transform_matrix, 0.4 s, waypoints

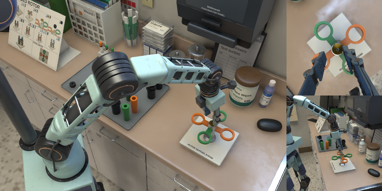R 598 0 167, 23 5 -97, 18 -98 -1, 43. Base. Camera 145 -570 1077, 20 63 -75, 94 -33 -3
matrix: 0.958 0.176 0.228 0.598 0.170 -0.984 0.047 0.000 0.233 -0.007 -0.973 0.167; gripper: 0.043
base: 0.000 0.000 0.000

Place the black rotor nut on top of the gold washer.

matrix: 0.964 0.201 0.176 0.487 0.198 -0.980 0.037 0.118 0.180 -0.001 -0.984 0.172
